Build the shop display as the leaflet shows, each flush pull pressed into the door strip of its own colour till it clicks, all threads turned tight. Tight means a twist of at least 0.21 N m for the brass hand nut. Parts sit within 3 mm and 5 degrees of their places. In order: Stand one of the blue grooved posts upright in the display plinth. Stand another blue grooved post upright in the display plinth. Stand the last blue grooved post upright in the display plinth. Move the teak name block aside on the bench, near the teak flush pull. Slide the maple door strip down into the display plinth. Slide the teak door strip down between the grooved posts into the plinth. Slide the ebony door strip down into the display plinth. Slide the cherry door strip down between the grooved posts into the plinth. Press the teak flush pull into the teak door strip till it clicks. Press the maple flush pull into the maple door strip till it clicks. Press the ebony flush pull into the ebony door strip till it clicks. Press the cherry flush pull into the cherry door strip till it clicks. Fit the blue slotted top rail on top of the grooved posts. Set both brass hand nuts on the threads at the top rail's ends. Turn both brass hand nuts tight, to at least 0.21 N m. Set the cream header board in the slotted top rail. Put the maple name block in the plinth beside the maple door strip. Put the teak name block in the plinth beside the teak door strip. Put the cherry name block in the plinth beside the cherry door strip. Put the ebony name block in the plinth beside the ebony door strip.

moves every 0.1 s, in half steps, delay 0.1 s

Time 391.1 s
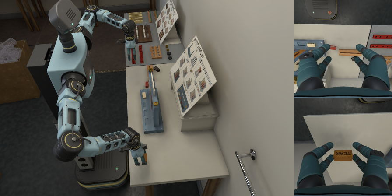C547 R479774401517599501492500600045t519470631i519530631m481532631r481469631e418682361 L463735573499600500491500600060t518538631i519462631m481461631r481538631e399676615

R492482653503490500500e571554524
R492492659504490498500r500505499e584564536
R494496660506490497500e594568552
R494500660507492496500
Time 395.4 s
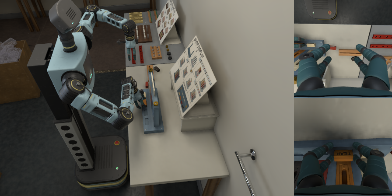C547 R479784503533594504492499600045t519470631i519530631m481532632r481470631e457722426 L463735574499600500491500600060t518538631i519462631m481461631r481538631e399676615

R499500499496500518500m500489498
R501500499499500521500
R504500498499500521500m500489498r500507499
R506502500499500518500
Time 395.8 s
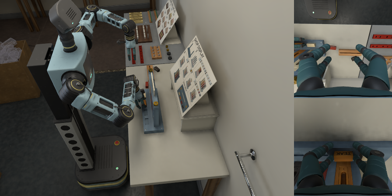C547 R478784503523597501492501600045t519470631i519530631m481532632r481470631e457722427 L463735573499600500491500600060t518538631i519462631m481461631r481538631e399676615

Rm500489498
R501502499500500506500
Rm500489498
Rr500508499
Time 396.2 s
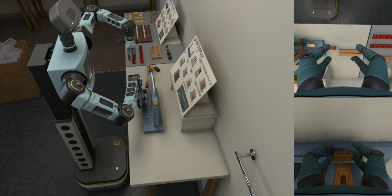C547 R479784504517599500492501600045t519470631i519530631m481531631r481469631e458721428 L463735573499600500491500600060t518538631i519462631m481461631r481538631e399676615

hold
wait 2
Rt500492500i500508500m500498499r500499500 Lt500499500i500501500m500501500
Rm500500499r500498500
Rm500501499r500497500
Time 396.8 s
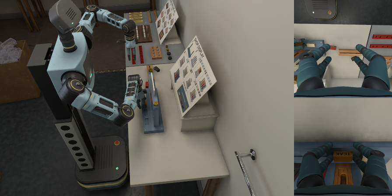C547 R479784504517599500492501600055t519464631i519535631m481531631r481468631e458721428 L463735574499600500491500600059t518538631i519462631m481461631r481538631e399676615

Rm500502499r500497500
Rm500503500r500495500
Rm500504500
Rm500505501r500496500
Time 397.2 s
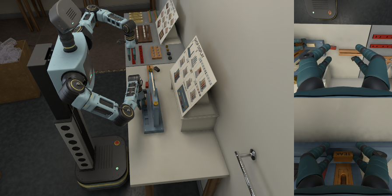C547 R479784503517599500492501600060t519462631i519538631m481535630r481463631e458722428 L463735573499600500491500600059t518537631i519462631m481462631r481538631e399676615

hold
hold
hold
Rm500501500
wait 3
R497486497 L501510493500500497500
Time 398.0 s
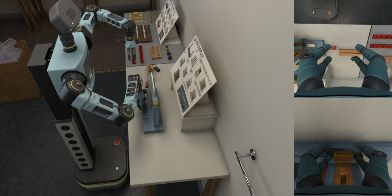C547 R479784503517599500492501600060t519462631i519538631m481538631r481462631e458721428 L463735574499600500491500600059t518537631i519462631m481462631r481538631e399676615

R491464497 L511528486501502496500
R488436489 L522556474501504493500
R487414476500496503500 L533582463503506491500
R486404451500492506500e520466450 L541602454501506487500
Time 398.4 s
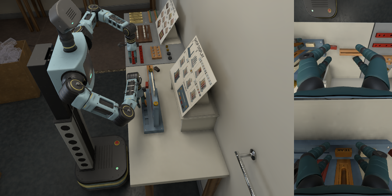C547 R477773501516599501491500600060t519462631i519538631m481538631r481462631e459719425 L467745569503600501493499600059t518537631i519462631m481462631r481538631e404674614

R488404422500488508500 L546614447501508484500e583508483
R492412395499488510500 L546616447498508482500e584518476
R494424376499488513500 L543610447498510482500
R496434366497490514500 L536594454498508482500e560536475
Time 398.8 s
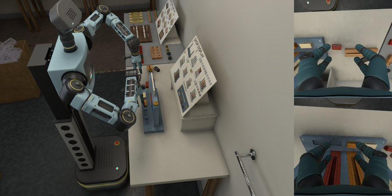C547 R476760487512599503485499599060t519462631i519538631m481538631r481462631e461713410 L475763562510599501497499600059t518537631i519462631m481462631r481538631e420676610

R498444360497492514500 L527576463498508484500e545538479
R500448359496494513500 L518550476497504489500
R501450357496496513500 L508526486
R500452356497500511500
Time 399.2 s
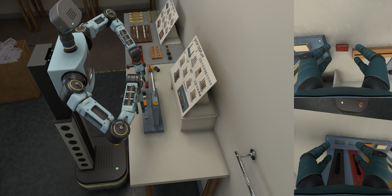C547 R477751463505600502480499598060t519462631i519538631m481538631r481462631e454705389 L479774557517599500501500600059t518537631i519462631m481462631r481538631e426681607

R500454356496504510500
R500454356496506507500
R498454357497508506500
R500456361497510503500
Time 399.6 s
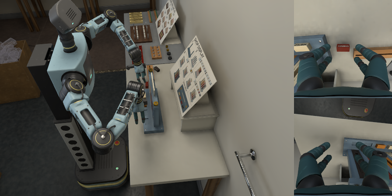C547 R477742435500600501484499599060t519462631i519538631m481538631r481462631e439694371 L479774557517598499501501600059t518537631i519462631m481462631r481538631e426681607

R500458370497512503500
R500462387497512500500
R499468408497510500500
R499478438499506499500
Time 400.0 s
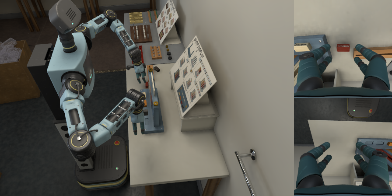C547 R477736418500600501490499599060t519462631i519538631m481538631r481462631e424682363 L479774557517598499500501600059t518537631i519462631m481462631r481538631e426681607

hold
hold
hold
hold
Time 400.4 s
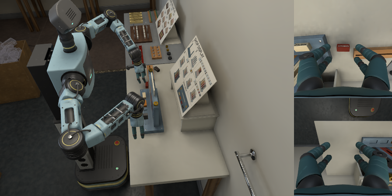C547 R477735414500600500491500600060t519462631i519538631m481538631r481462631e421679362 L479774557517598499500501600059t518537631i519462631m481462631r481538631e426681607

hold
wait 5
R497500503
hold
hold
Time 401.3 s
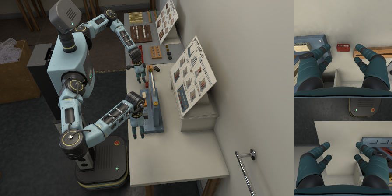C547 R477735414500600500491500600060t519462631i519538631m481538631r481462631e421680362 L479774557517598499500501600059t518537631i519462631m481462631r481538631e426681607

hold
L501512501
L503526503501500499500
L506546503
L507556501
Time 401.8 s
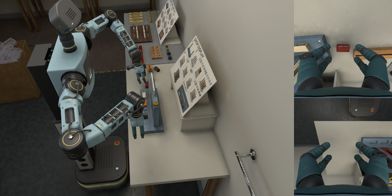C547 R477735414500600500491500600060t519462631i519538631m481538631r481462631e422680362 L480778557518598500501500600059t518537631i519462631m481462631r481538631e428683606

L508560500
L508556500
L506544500
L503532500
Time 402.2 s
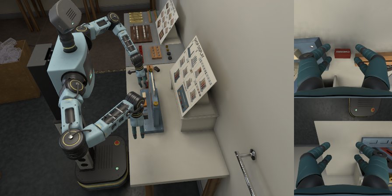C547 R477735414500600500491500600060t519462631i519538631m481538631r481462631e422680362 L482787557517598500500500600059t518537631i519462631m481462631r481538631e432687603

hold
hold
hold
L497500500t500495500i500505500m500505500r500495501
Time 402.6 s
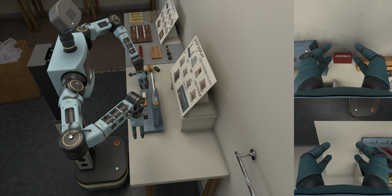C547 R477735414500600500491500600060t519462631i519538631m481538631r481462631e421680362 L482790557518598500501500600059t518537631i519462631m481462631r481538631e432688602

hold
Lt500495500i500505500m500505500r500495500
Lt500497500i500504500m500505500r500495500
R497498500 Lt500494499i500510499m500510499r500490499
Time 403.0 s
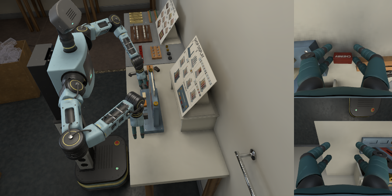C547 R477735414500600500491500600060t519462631i519538631m481538631r481462631e421680362 L482790557518598500501500600048t518532631i519468631m481467631r481532631e432689602

Lt500499500i500502500m500503500r500498500
Lr500499500
hold
Lm500502499
Lr500498500
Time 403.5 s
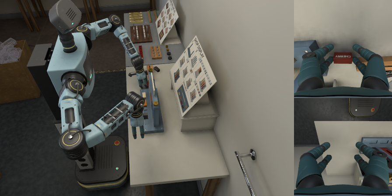C547 R477735414500600500491500600060t519462631i519538631m481538631r481462631e421679362 L482790557518598500501500600045t518531631i519470631m481468631r481532631e432689602

Lm500503499
hold
L499496501r500497500
L494478500m500503500r500497499
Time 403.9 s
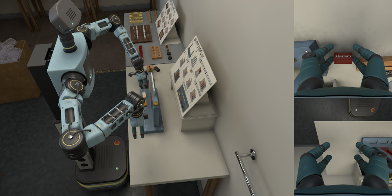C547 R477735414500600500491500600060t519462631i519538631m481538631r481462631e421679362 L482790557518598500501500600045t518531631i519470631m481468631r481532631e432688602

L492458500r500496499
L489442500
L486436497m500504500e482466516
L481434476e492470509
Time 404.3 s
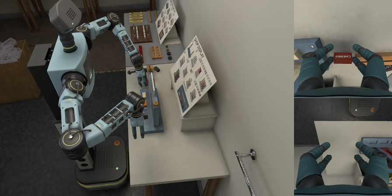C547 R477735414500600500491500600060t519462631i519538631m481538631r481462631e421679362 L480782557518598500500500600045t518531631i519470631m481468631r481531631e429685605

L475436451501502501500
L470442413500504500500m500505499r500496499
L471452383
L476466363498504496500
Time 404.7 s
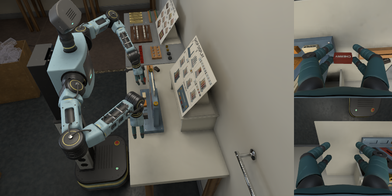C547 R477735414500600500491500600060t519462631i519538631m481538631r481462631e421680362 L476771545518598500502500600045t518531631i519470631m481469631r481532631e432682603

L483478353496502493500r500495500
L491488350493500490500e589520410
L498494349491498489500
L505504350491496486500
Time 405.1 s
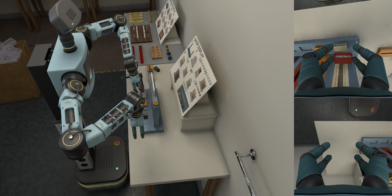C547 R477735414500600500491500600060t519462631i519538631m481538631r481462631e422680362 L475769516524597498502502600045t518531631i519470631m481469631r481532631e448685589

L510514354490492485500m500505499r500494499
L514526364490490485500
L517534378488488486500e533548393
L518534403490488487500e521540409
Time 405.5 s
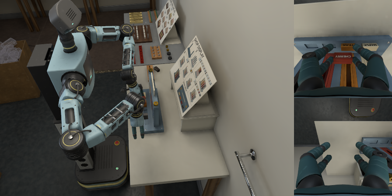C547 R477735414500600500491500600060t519462631i519538631m481538631r481462631e421680362 L478772495531595495497506600045t518531631i519470631m481469631r481531631e457693569

L515530429491490489500
L509520462m500506500r500494499
L504510484
hold
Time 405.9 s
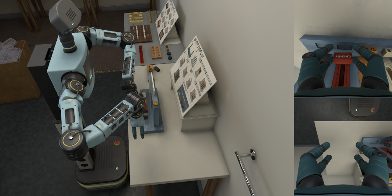C547 R477735414500600500491500600060t519462631i519538631m481538631r481462631e421680362 L480776485535593493493510599045t518531631i519470631m481469631r481531631e459697560

hold
hold
Lm500507499r500493499
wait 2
Lm500507498
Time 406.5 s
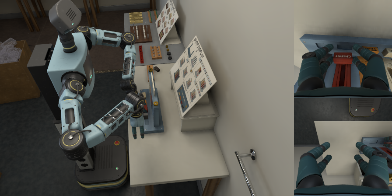C547 R477735414500600500491500600060t519462631i519538631m481538631r481462631e421680362 L480776485536593493493510599045t518531631i519470631m481469632r481531631e459698560

hold
hold
L499500504
Lm500507499
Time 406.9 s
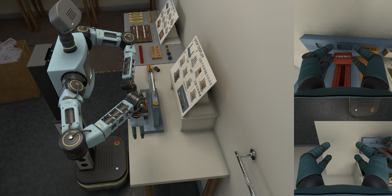C547 R477735414500600500491500600060t519462631i519538631m481538631r481462631e421680362 L480776485536593493493510599045t518531631i519470631m481469631r481531631e459698560

hold
hold
L499504501m500508499
L496512502r500492499
L496522502500500503500
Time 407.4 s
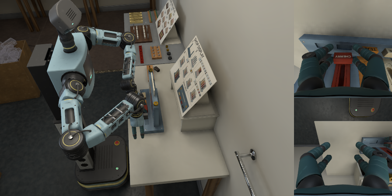C547 R477735414500600500491500600060t519462631i519538631m481538631r481462631e421680362 L480777485536593493493510599045t518531631i519470631m481469631r481531631e459698560

L494530503
L497528503500500503500
L497522503
L497512506504500501500
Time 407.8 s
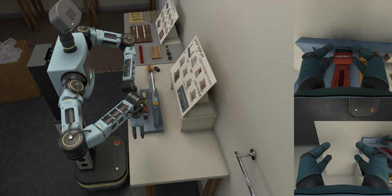C547 R477735414500600500491500600060t519462631i519538631m481538631r481462631e421680362 L480782485534594493493510599045t518531631i519470631m481469631r481531631e458700559

L496508507510500501500
L496504504514500503500
L496504499517500502500m500509499r500492499
L496504499513500507500
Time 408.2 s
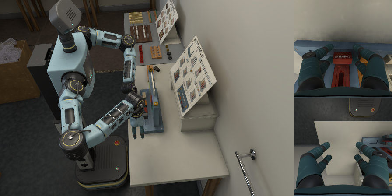C547 R477735414500600500491500600060t519462631i519538631m481538631r481462631e421680362 L480783486533594500493503600045t518531631i519470631m481468631r481530631e458701556

L494502497506500511500
L497500500499500518500
L501498501498500523500m500510499
L506500503498500523500m500510498
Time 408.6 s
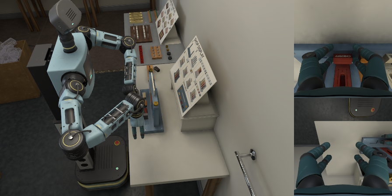C547 R477735414500600500491500600060t519462631i519538631m481538631r481462631e422680362 L479784485526597502493500600045t518531631i519470631m481469631r481530631e458701555

L507502501499500518500
Lr500493498
L501500501499500504500m500510498
L499500501m500510498
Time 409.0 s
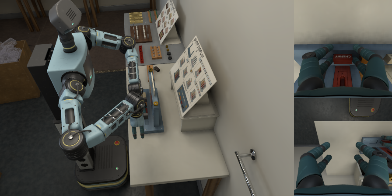C547 R477735414500600500491500600060t519462631i519538631m481538631r481462631e421680362 L480784485516599502493499600045t518531631i519470631m481469631r481531631e458701554

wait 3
Lr500491499
hold
hold
Lt500508500i500492500m500501500r500500499
Lm500499500r500501500
Lm500498500r500503500
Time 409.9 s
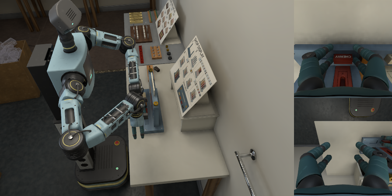C547 R477735414500600500491500600060t519462631i519538631m481538631r481462631e421680362 L480784485516599501493500600051t518534631i519467631m481469631r481532631e458701555

Lm500497500r500503500
Lm500496500r500504500
Lm500495500r500505500
hold
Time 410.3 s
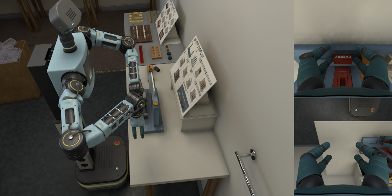C547 R477735414500600500491500600060t519462631i519538631m481538631r481462631e421680362 L480784485516599501493500600060t518539631i519462631m481466631r481535631e458701555

Lm500497500
Lm500498500
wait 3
L496486502
L493462502
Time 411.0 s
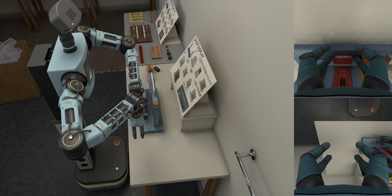C547 R477735414500600500491500600060t519462631i519538631m481538631r481462631e421680362 L480784485516599501493500600060t518539631i519462631m481462631r481538631e458701555

L486438512499496501500t500502500i500497500m500497500r500503500e509466520
L478426529497488506500
L469430556493472510500t500502500
L462444589488454519500
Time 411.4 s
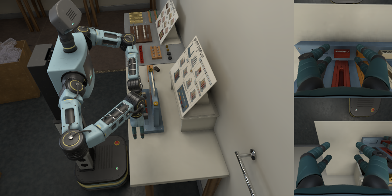C547 R477735414500600500491500600060t519462631i519538631m481538631r481462631e421680362 L477773489513599500486502599064t518540631i519460631m481460631r481540631e459695562

L459462618485436524500
L459478641484422529500
L462490652484410531500e411490645
L467498656487402531500e395488635
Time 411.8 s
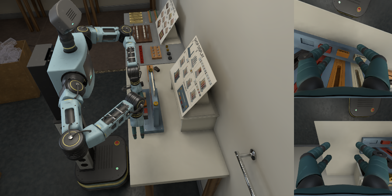C547 R477735414500600500491500600060t519462631i519538631m481538631r481462631e421679362 L471768508502600494452506588065t518541631i519459631m481459631r481541631e448694586

L476502655488396530500e387484618
L489506650491390527500e386480599
L504508643492386526500
L523506632495386523500
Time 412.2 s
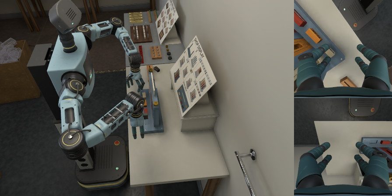C547 R477735414500600500491500600060t519462631i519538631m481538631r481462631e421679362 L468768536492598482406499534065t518541631i519459631m481459631r481541631e429690604

L537506624498386523500
L546506616500386523500
L553508612505386524500
L556508609508388524500
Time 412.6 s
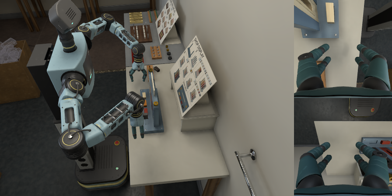C547 R477735414500600500491500600060t519462631i519538631m481538631r481462631e421679362 L474769555493597476404486475065t518541631i519459631m481459631r481541631e419689609

L559510606512388525500e511494497
L559510606515388528500
L559510606518390528500
L556508606520390528500
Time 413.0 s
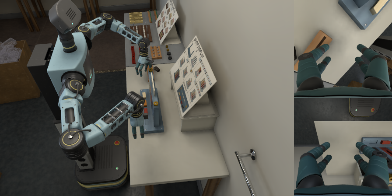C547 R477735414500600500491500600060t519462631i519538631m481538631r481462631e421680362 L484771573492597477444477420065t518541631i519459631m481459631r481541631e422688608

L552508605523390528500
L550508604525390526500
L545508598525396524500
L537506588526406519500
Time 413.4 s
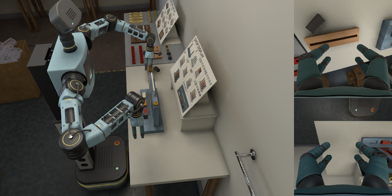C547 R477735414500600500491500600060t519462631i519538631m481538631r481462631e421679362 L493773592489598482510483402065t518541631i519459631m481459631r481541631e429691604

L528504572522422515500
L521502553519440510500
L512500534513462507500
L505500518509480503500
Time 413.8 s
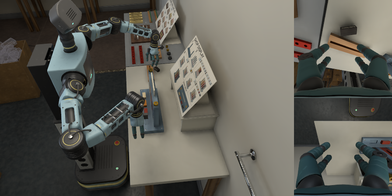C547 R477735414500600500491500600060t519462631i519538631m481538631r481462631e421679362 L498774604486598487554497416065t518541631i519459631m481459631r481541631e435692599

hold
hold
hold
hold
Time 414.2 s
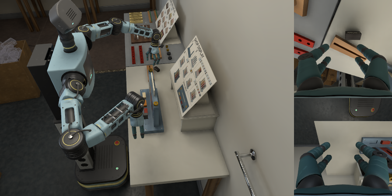C547 R477735414500600500491500600060t519462631i519538631m481538631r481462631e421679362 L499774606486598489558499419065t518541631i519459631m481459631r481541631e436692599

hold
L500498497
L498498496e506494497
hold
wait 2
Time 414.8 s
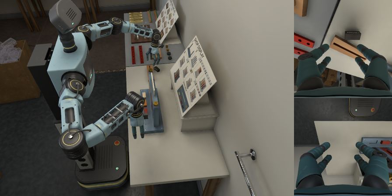C547 R477735414500600500491500600060t519462631i519538631m481538631r481462631e421679362 L499774606486598489558500419065t518541631i519459631m481459631r481541631e436691599

hold
B504500500
B514500499
B525500499
B532500498
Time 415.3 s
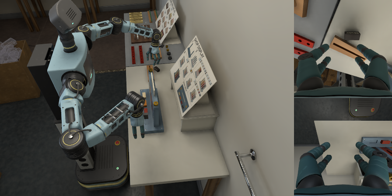C547 R479734414501600500491500600060t519462631i519538631m481538631r481462631e427680362 L501773606486599489558499419065t518541631i519459631m481459631r481541631e442692599

B531500498
B521500499
hold
hold
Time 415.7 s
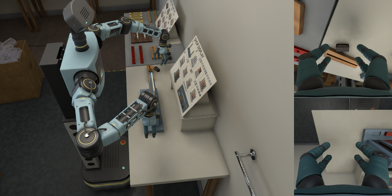C547 R493736415499600500491500600060t519462631i519538631m481538631r481462631e435679363 L515775606485598489558500418065t518541631i519459631m481459631r481541631e450691600

hold
hold
hold
hold
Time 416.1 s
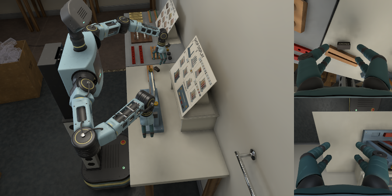C547 R490734415500600500491500600060t519462631i519538631m481538631r481462631e435680363 L512773606486598489558499418065t518541631i519459631m481459631r481541631e451692600

hold
hold
hold
hold
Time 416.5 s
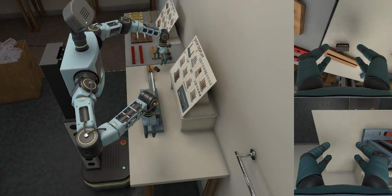C547 R491735415500600500491500600060t519462631i519538631m481538631r481462631e434679363 L513774606486598489558499418065t518541631i519459631m481459631r481541631e450691600

hold
hold
hold
hold
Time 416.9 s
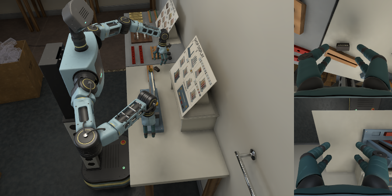C547 R491735415500600500491500600060t519462631i519538631m481538631r481462631e435679363 L513774606486598489558499418065t518541631i519459631m481459631r481541631e450691600

hold
hold
L497512497
L497526497
